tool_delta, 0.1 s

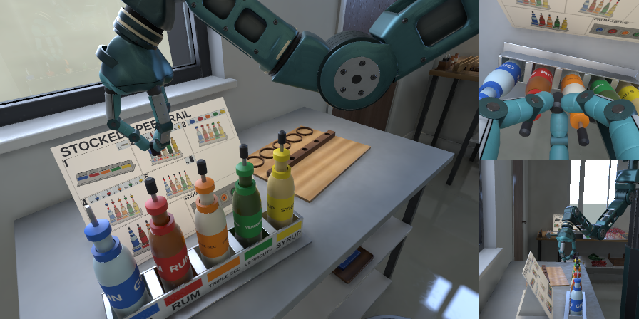R -153 197 395, -1 100 0, 97 0 25, 9, tips 0 -15 151, 10 6 150, -11 6 150. Base. Camera 503, -3 52 85, 100 6 0

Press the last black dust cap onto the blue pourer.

R459461493500499498491t500512494i486491491m514490491 B500500500
